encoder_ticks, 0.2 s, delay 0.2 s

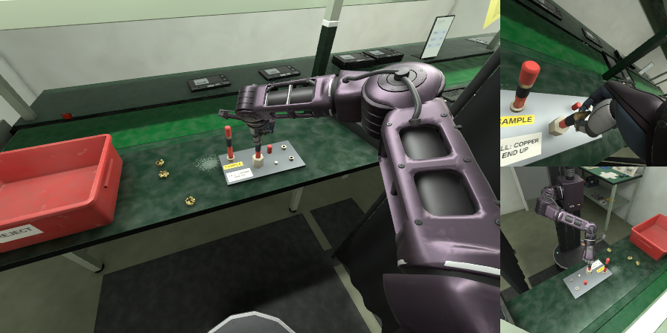R joints 106 23 -118 84 69 -71 97, 610 -120 879, 0 1 -100, 87 -50 0, 5, tips 10 26 104, 13 52 105, 6 37 53, -8 34 48, -18 34 44. Torso joints 550. Camera 123 -22 1276, 68 -10 -72, -15 -99 -1
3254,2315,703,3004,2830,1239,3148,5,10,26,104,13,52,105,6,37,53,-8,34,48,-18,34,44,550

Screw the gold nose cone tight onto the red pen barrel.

3296,2275,626,2991,2885,1258,3209,6,9,25,103,13,53,105,6,37,53,-8,34,49,-18,35,43,550
